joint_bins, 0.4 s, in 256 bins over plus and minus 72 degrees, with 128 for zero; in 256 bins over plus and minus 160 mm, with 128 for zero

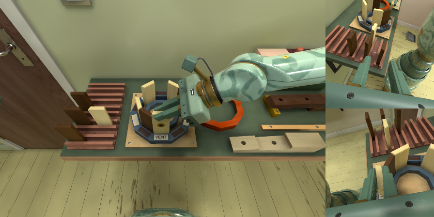R joints 110 42 -115 128 -85 20 -21, 373 8 146, 0 81 -58, 100 0 0, 12. L joints 124 102 -113 105 -69 100 -112, 354 391 198, 10 -83 -55, -99 -13 0, 34. Torso joints 305. Base. Head 0 54. Camera 153 0 471, 59 0 -81, 0 -100 0

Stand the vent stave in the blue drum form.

124 126 125 125 124 124 129 0 128 128 128 128 128 128 128 79 128 128 128 128 128 128
